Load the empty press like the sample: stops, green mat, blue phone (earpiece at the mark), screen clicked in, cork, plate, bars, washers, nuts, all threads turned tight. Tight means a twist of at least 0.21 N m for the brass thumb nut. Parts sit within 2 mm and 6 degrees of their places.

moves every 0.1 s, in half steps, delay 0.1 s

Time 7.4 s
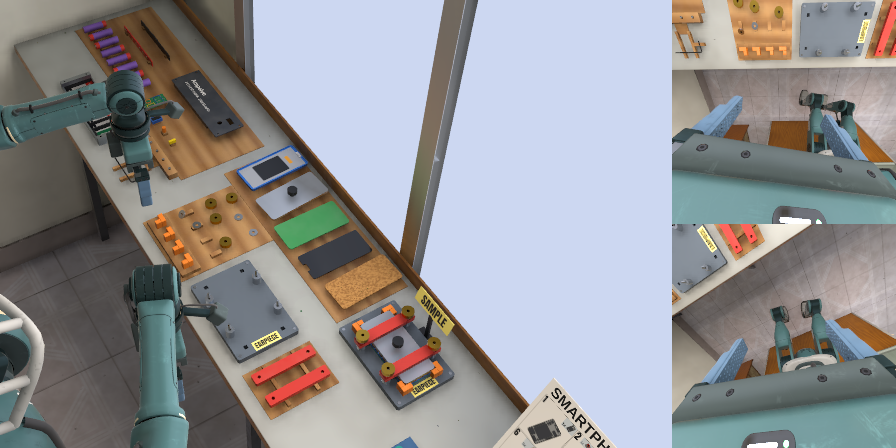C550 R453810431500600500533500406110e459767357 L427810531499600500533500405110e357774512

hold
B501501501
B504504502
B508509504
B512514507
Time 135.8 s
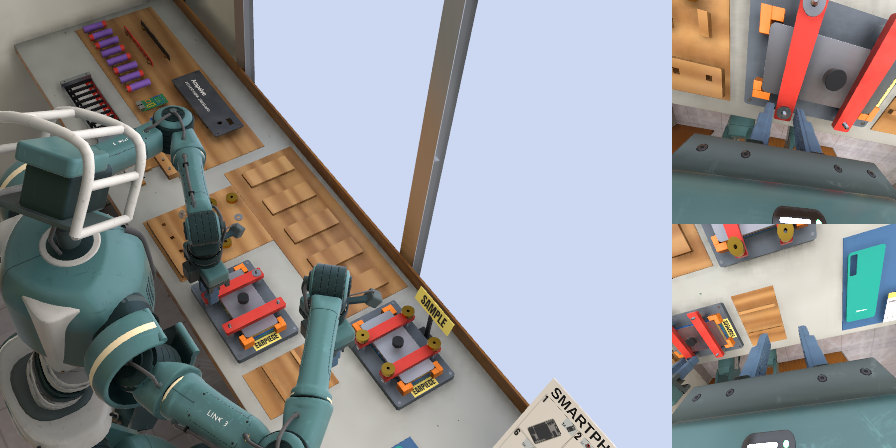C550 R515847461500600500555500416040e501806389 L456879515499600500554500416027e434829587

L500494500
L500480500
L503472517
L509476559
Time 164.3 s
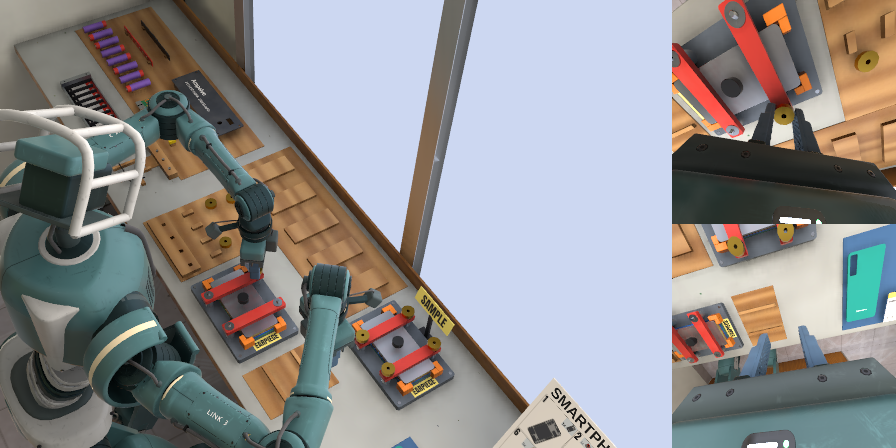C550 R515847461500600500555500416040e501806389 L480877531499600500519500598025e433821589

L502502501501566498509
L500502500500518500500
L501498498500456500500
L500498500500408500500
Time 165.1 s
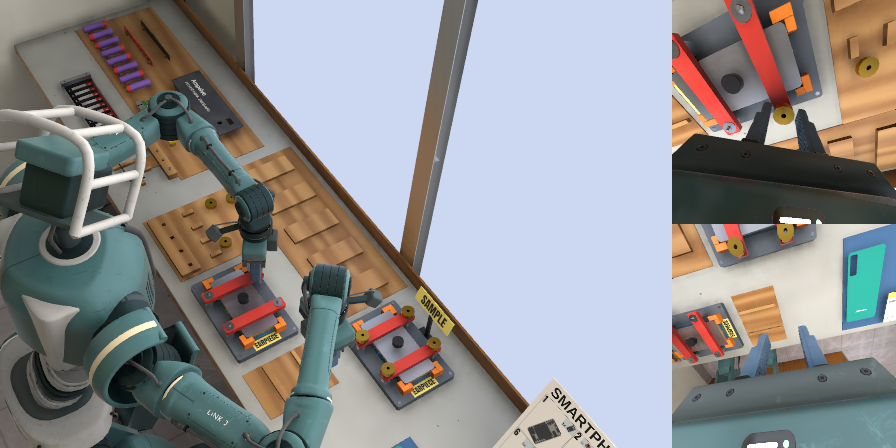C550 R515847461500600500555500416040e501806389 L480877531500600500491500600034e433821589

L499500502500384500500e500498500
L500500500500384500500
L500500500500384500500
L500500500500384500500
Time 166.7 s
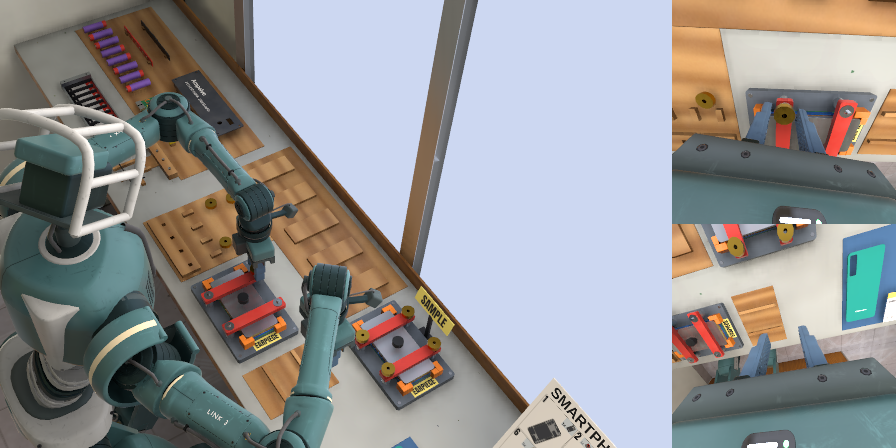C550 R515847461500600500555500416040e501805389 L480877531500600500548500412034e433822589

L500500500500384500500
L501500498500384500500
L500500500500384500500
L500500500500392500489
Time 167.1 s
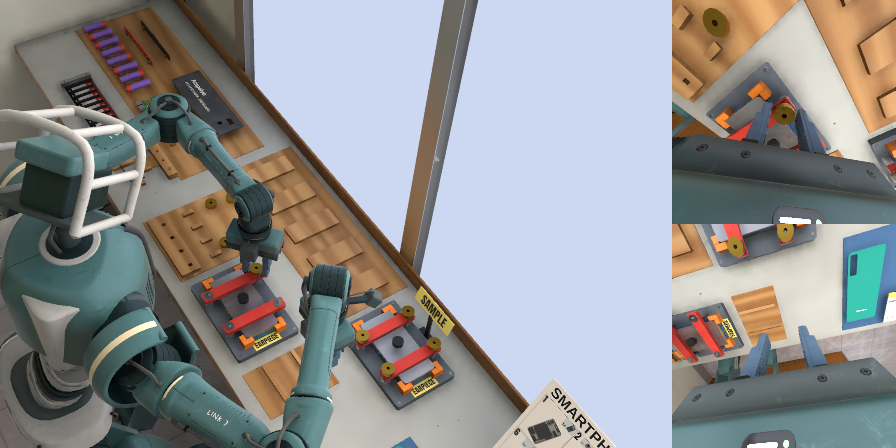C550 R515847461500600500555500416040e501806389 L480877531500600500598500481034e433823589

L500500500500432500500e500500500
L500500500500474500500
L500500500
L500500500500498500500
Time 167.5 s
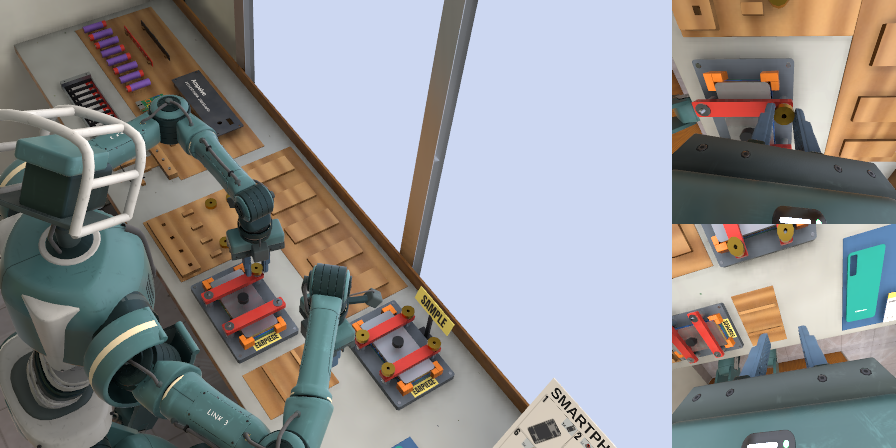C550 R515847461500600500555500416040e501806389 L480877531500600500594500534026e433824589

L500500500500500500496
hold
hold
hold
L500500500500548500500
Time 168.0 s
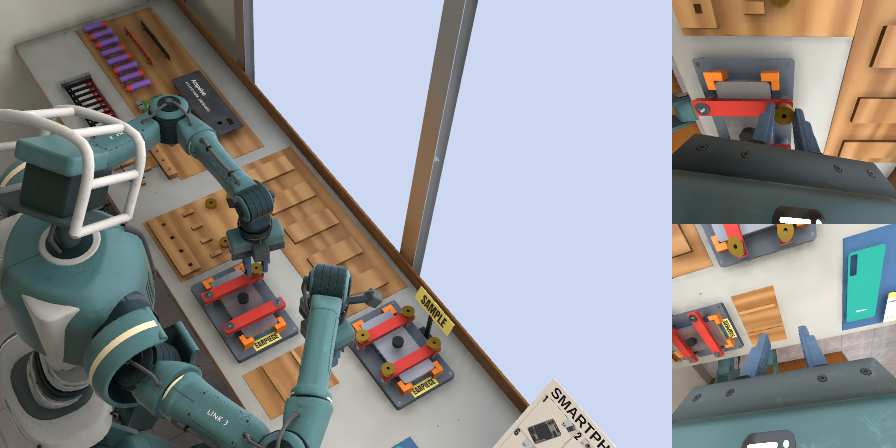C550 R515847461500600500555500416040e501806389 L480877531500600500594500534025e433824589

L500500500500598500500
L500500500500616500500e499494502
L500500500500616500500
L499500502500616500500
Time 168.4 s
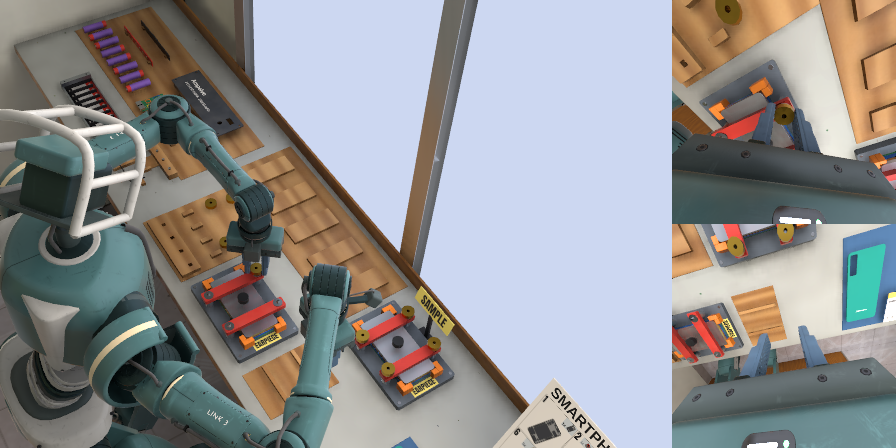C550 R515847461500600500555500416040e501806389 L480877531500600500597500476025e433823589

L499500502500616500500e499494502
L499500502500616500500
R500500500 L499500502500616500500
L499500502500616500500
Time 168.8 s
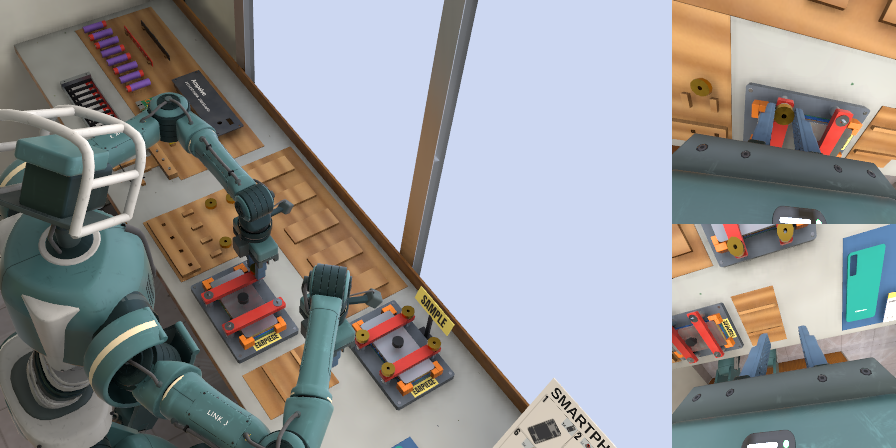C550 R515847461500600500555500416040e501806389 L480877531500600500543500410025e433822589

L499500502500616500500e499494502
L499500502500616500500
L499500502500616500500
L499500502501616498500
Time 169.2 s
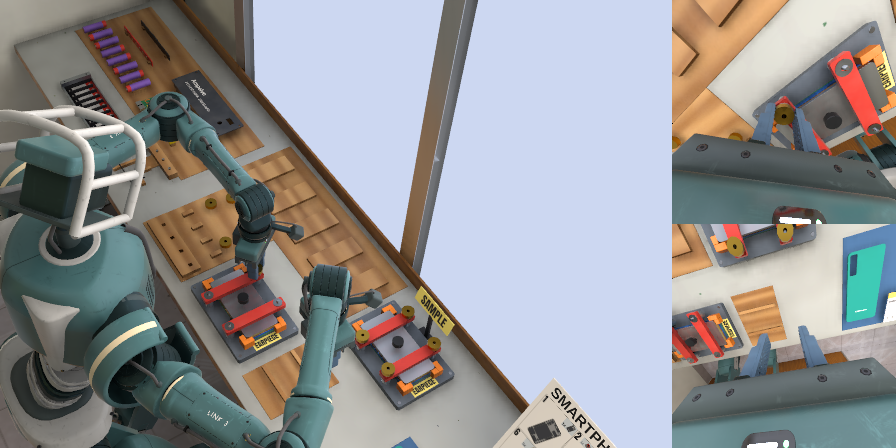C550 R515848461500600500554500416040e501806389 L480878531499600500458499409025e433822589

L499500502501616498500e500494500
L501500503500616500500
L501500503500616500500
L501500503501616498500
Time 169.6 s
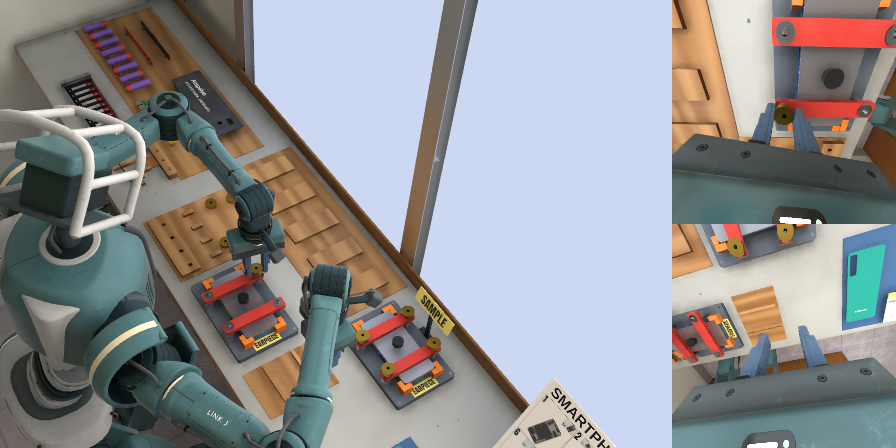C550 R515847461500600500555500416040e501806389 L480878531500600499403499475025e433822589

L501500503501616498500e499490502
L501500503501616498500
L501500503501614498500
L502500501501616498500
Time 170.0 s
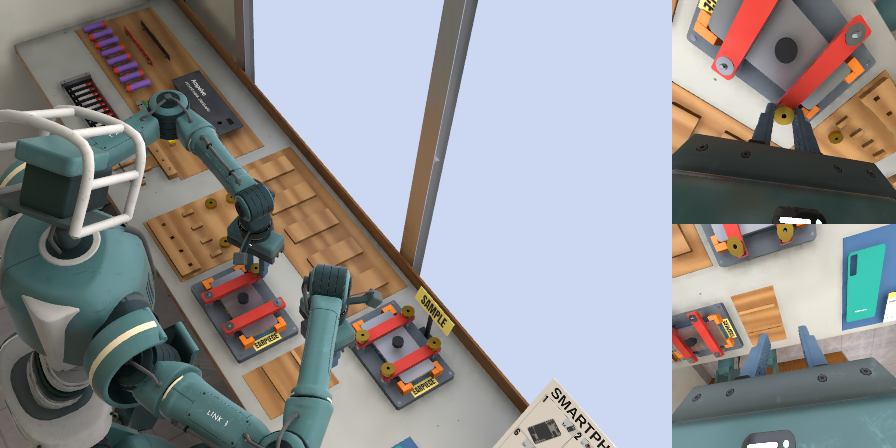C550 R515847461500600500555500416040e501806389 L480878531499600500420500560025e433821589

L502500501500616500500
L502500501500616500500e499494502
L502500501501616498500
L500500500501616498500
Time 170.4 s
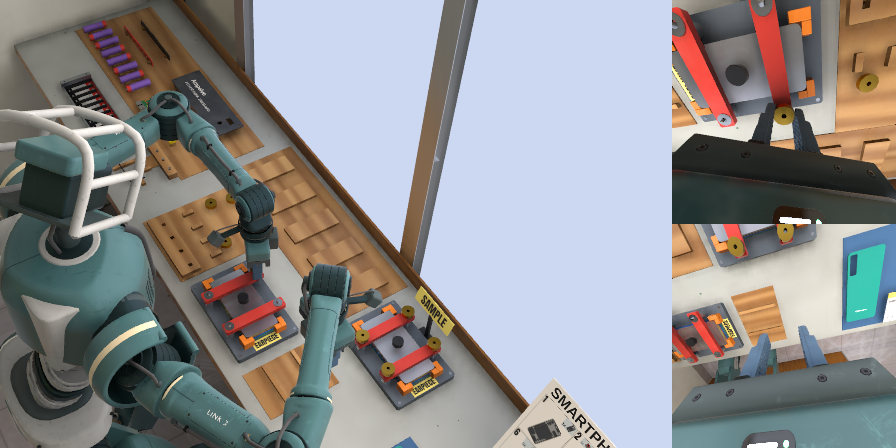C550 R515847461500600500555500416040e501806389 L480878531499600500495500600025e433821589

L500500500500608500510
L500500500500570500509
L500500500500520500500
L500500500500456500500e499496502
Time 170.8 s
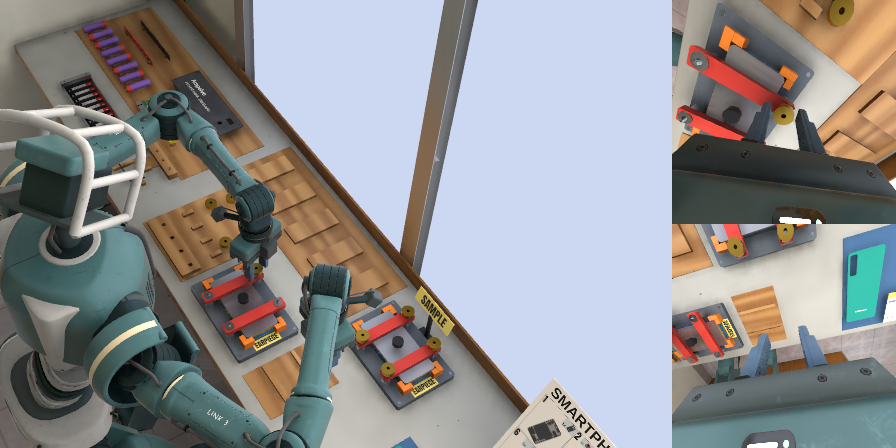C550 R515847461500600500555500416040e501806389 L480878531499600500563500577035e433821589

L500500500500408500500
L500500500500388500500
L502500501500384500500e500500500
L502500501500384500500
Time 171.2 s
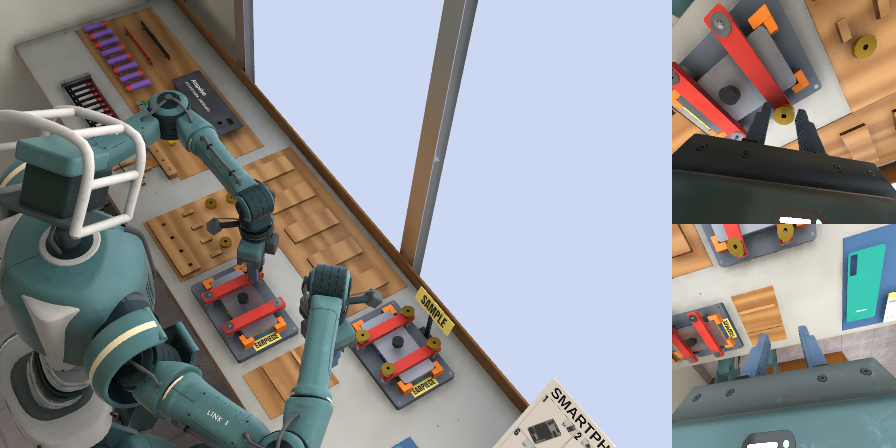C550 R515847461500600500554500416040e501806389 L480878531499600500513500599034e433821589

L500500500500384500500
L497500501500384500500
L497500501500384500500e500496500
L500502500500384500500
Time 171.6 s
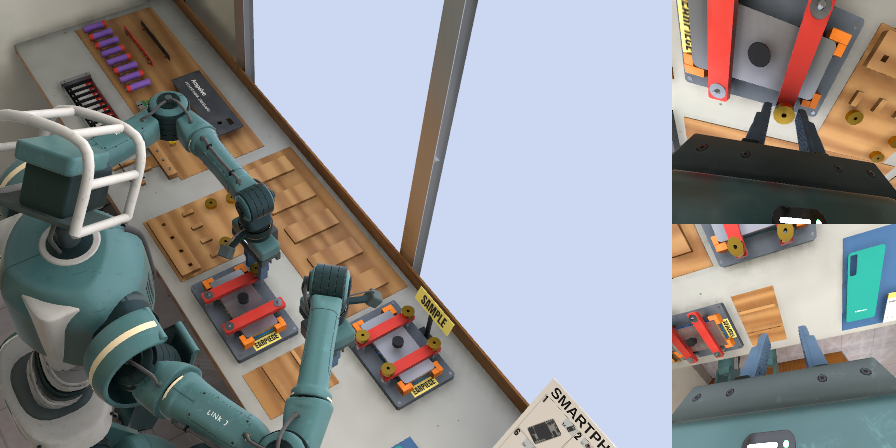C550 R515847461500600500555500416040e501806389 L480878531500600500431500573034e433822589

L500500500500384500500
L500500500500382500500
L499500502499384502500e500498500
L498500499499384502500
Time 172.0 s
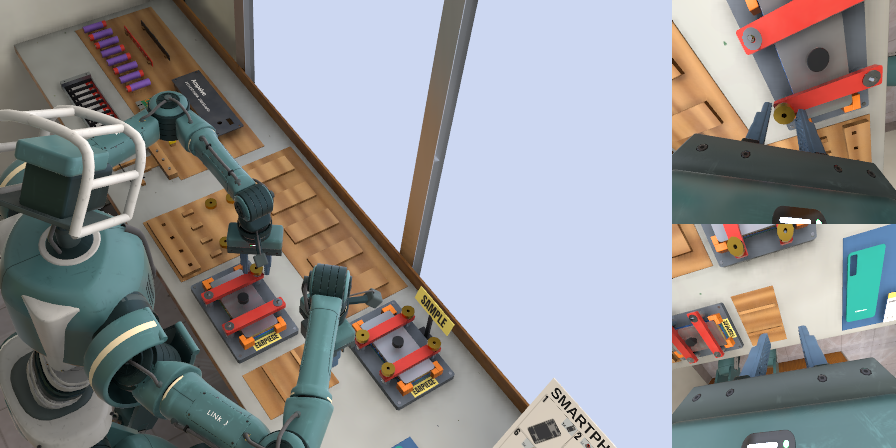C550 R515847461500600500555500416040e501806389 L480878531500600500400500493034e433822589

L500500500500384500500
L500500500500384500500
L498500499500384500500
L498500499500384500500e500500500
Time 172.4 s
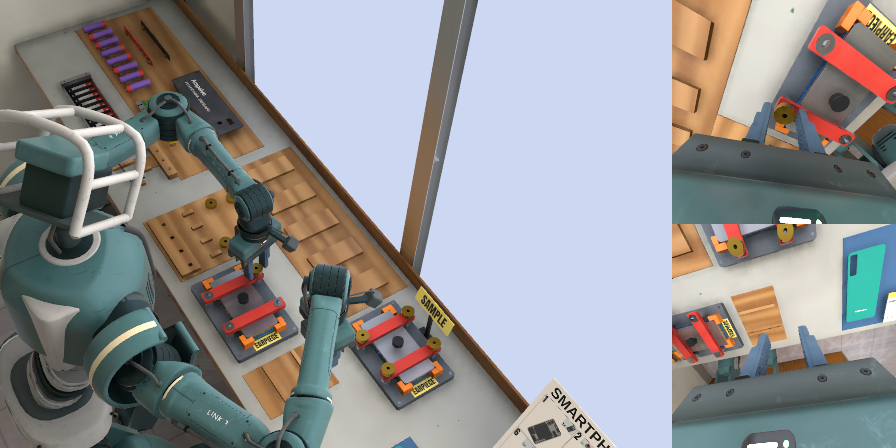C550 R515847461500600500555500416040e501806389 L480878531500600500443500418034e433822589

L501500498500384500500
L501500498500384500500
L500500500500384500500e499498502
L500500500500384500500
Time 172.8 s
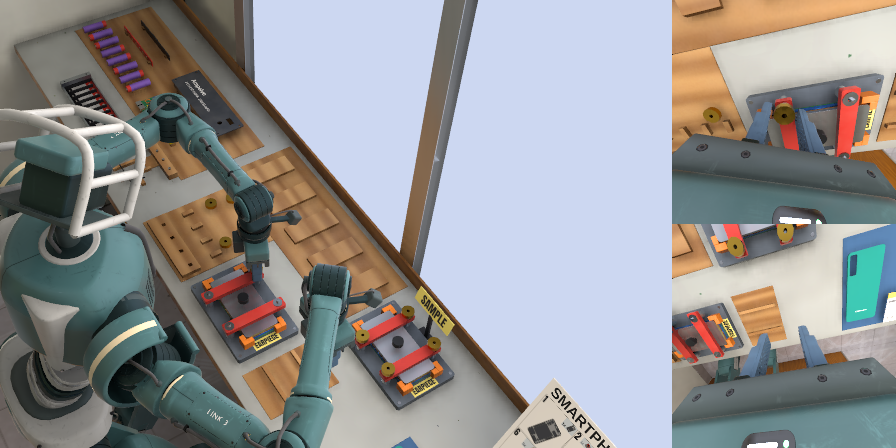C550 R515847461500600500555500416040e501806389 L480878531500600500527500404034e433823589

L500500500500384500500
L501500498498384499500
L503500499498384499500e501504498
L500500500499384502500
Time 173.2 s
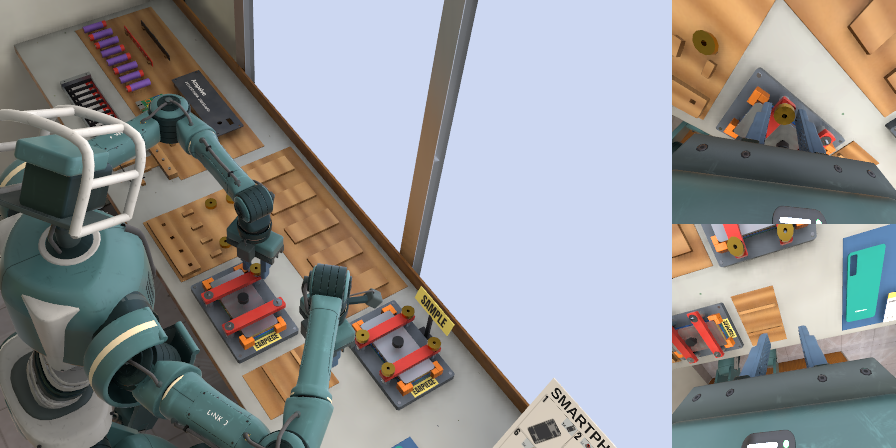C550 R515847461500600500555500416040e501806389 L480878531500600500592500460034e433824589

L500500500499392502489
L500500500500432500500
L500500500500474500500
L500500500500494500500
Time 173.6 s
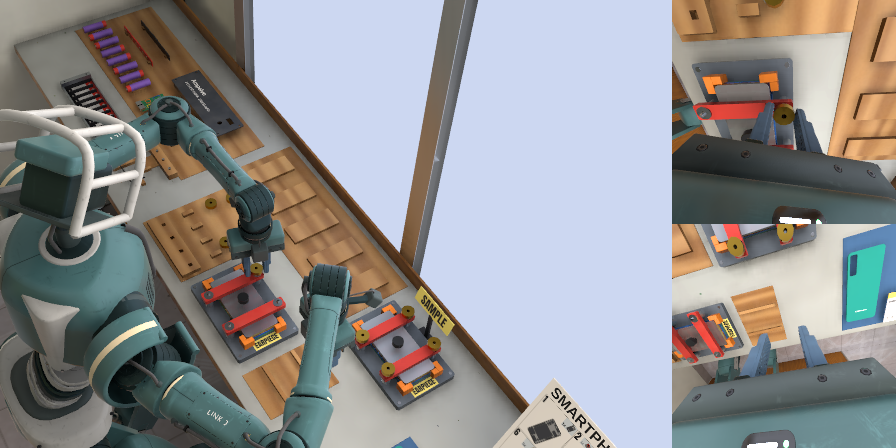C550 R515847461500600500555500416040e501806389 L480878531499600500595501532026e433825589

hold
L500500500500500500497
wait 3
L500500500500550500500e499492502
L500500500500598500500
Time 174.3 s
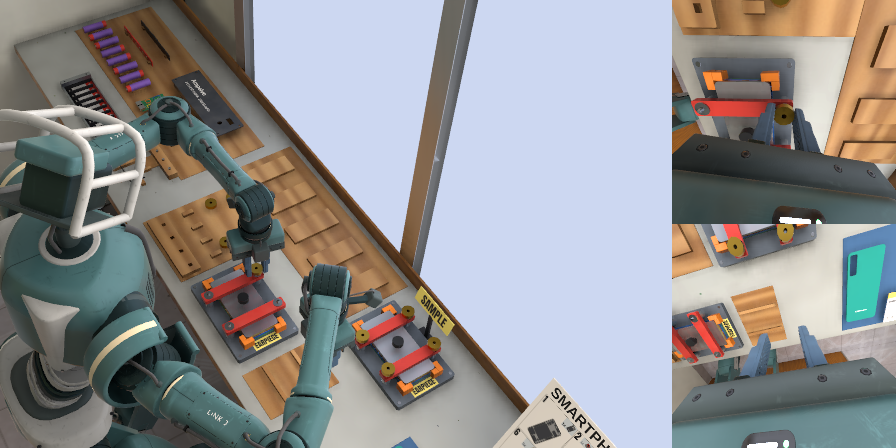C550 R515847461500600500555500416040e501806389 L480878531499600500594501535025e433825589

L500500500500614500500
L500500500500616500500
L500500500500616500500e498494503
L499500502500616500500
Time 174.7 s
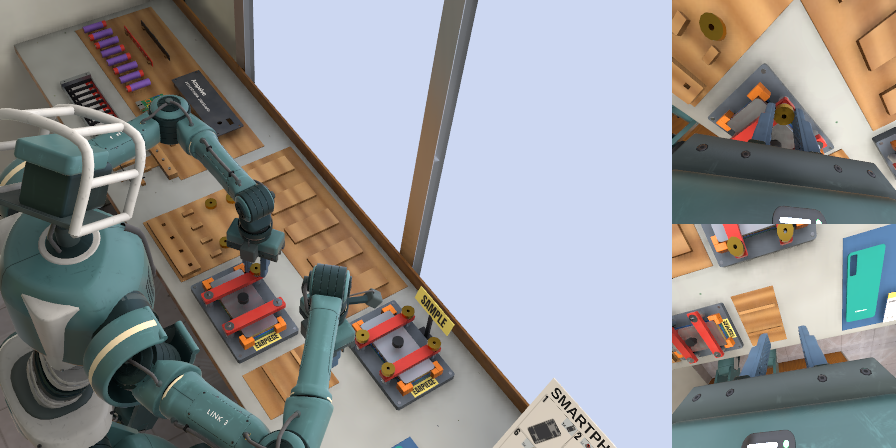C550 R515847461500600500555500416040e501806389 L480878531499600500590501456025e433824589

L499500502500616500500
L499500502500616500500e499494502
L499500502500616500500
L499500502500616500500
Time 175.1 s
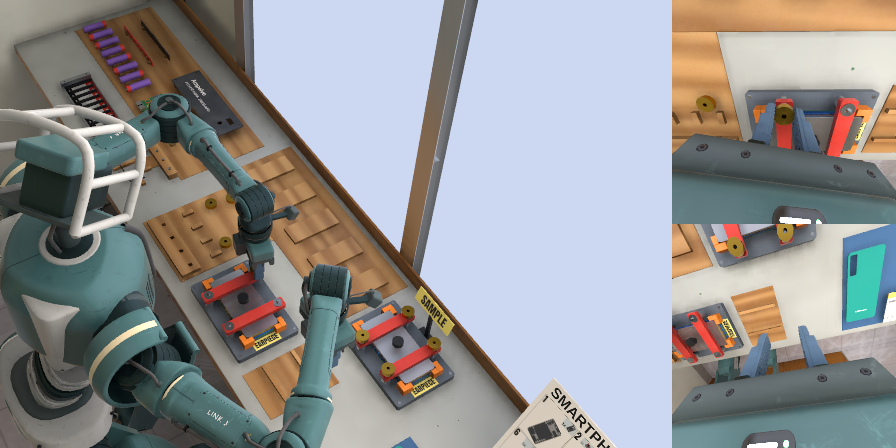C550 R515847461500600500555500416040e501806389 L480878531499600500523500403025e433822589

L499500502498616499500
L499500502500616500500e499492502
L499500502500616500500
L499500502500616500500
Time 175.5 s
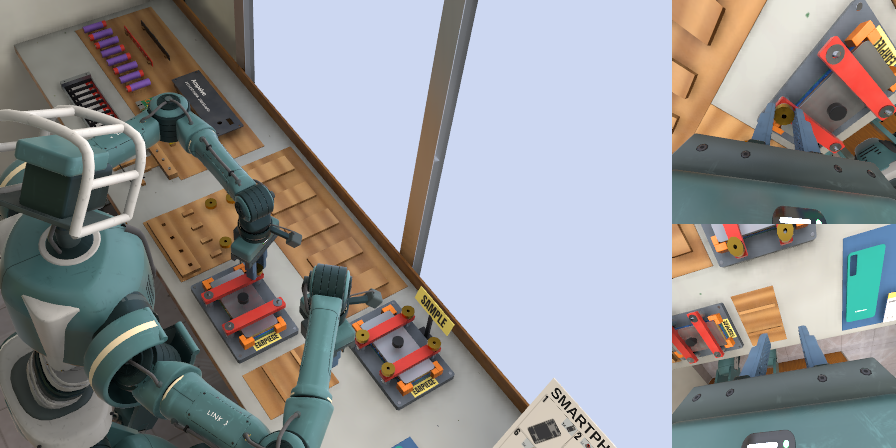C550 R515847461500600500555500416040e501806389 L480878531500600500439500421025e433822589

L501500503500616500500
L501500503501616498500e500494500
L501500503501616498500
L501500503500616500500
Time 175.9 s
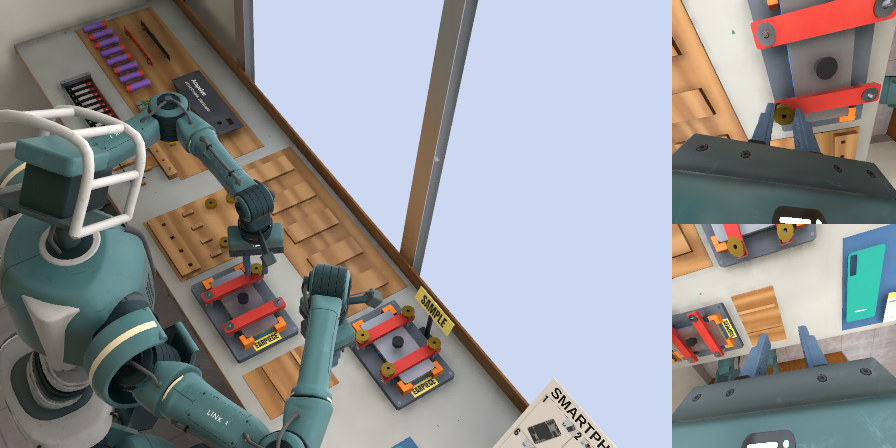C550 R515847461500600500555500416040e501806389 L480878531500600500400500497025e433822589

L501500503500614500500
L502500501501616498500e499494502
L502500501501616498500
L502500501501616498500
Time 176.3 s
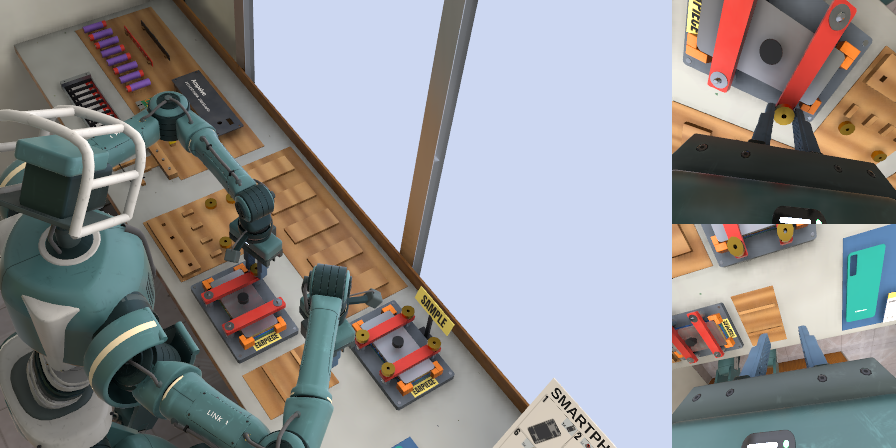C550 R515847461500600500555500416040e501806389 L480878531500600500434500576025e433821589

L502500501500616500500
L502500501500616500500e499494502
L500500500501616498500
L500500500501608498509
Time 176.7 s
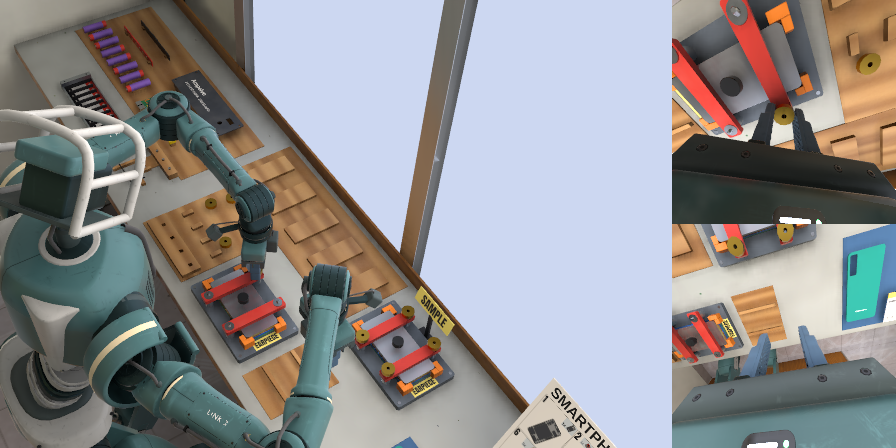C550 R515847461500600500555500416040e501806389 L480878531499600500517501599025e433821589

L500500500500570500500
L500500500500520500500
L500500500500456500500
L500500500500408500500e499494502
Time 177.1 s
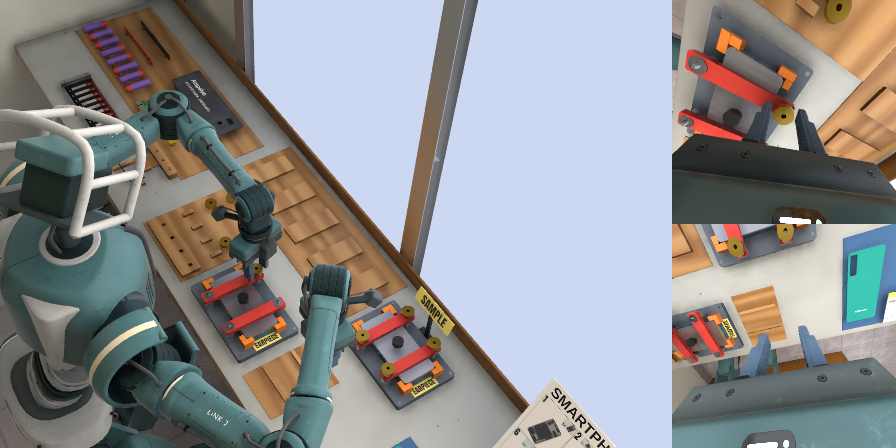C550 R515847461500600500555500416040e501806389 L480878531500600500563500578034e433821589

L500500500500388500500
L500500500500384500500
L500502500500382500500
L502500501500384500500
